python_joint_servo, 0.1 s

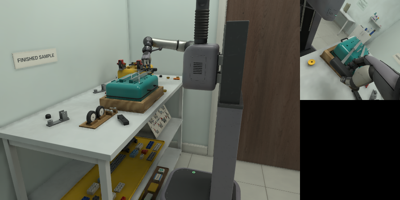R joints 103 75 86 98 -45 -88 -65, 407 -232 902, -13 6 -99, -4 100 7, 18, tips 13 23 105, 21 54 105, 5 53 105, -8 37 46. Torso joints 636. Base. Camera -97 1100 1153, 33 -89 -31, -94 -35 -1
arm.servo_j([1.795, 1.310, 1.496, 1.703, -0.791, -1.538, -1.143])
arm.gripper.move(0.018)
arm.move_thumb(0.013, 0.023, 0.105)
arm.move_index(0.021, 0.054, 0.105)
arm.move_middle(0.005, 0.053, 0.105)
arm.move_ring(-0.008, 0.037, 0.046)
torso.move(0.636)
base.move(0.000, 0.000, 0.000)

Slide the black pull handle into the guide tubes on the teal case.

arm.servo_j([1.794, 1.290, 1.490, 1.750, -0.786, -1.480, -1.105])
arm.gripper.move(0.003)
arm.move_thumb(0.013, 0.039, 0.101)
arm.move_index(0.020, 0.047, 0.103)
arm.move_middle(0.005, 0.042, 0.100)
arm.move_ring(-0.008, 0.036, 0.047)
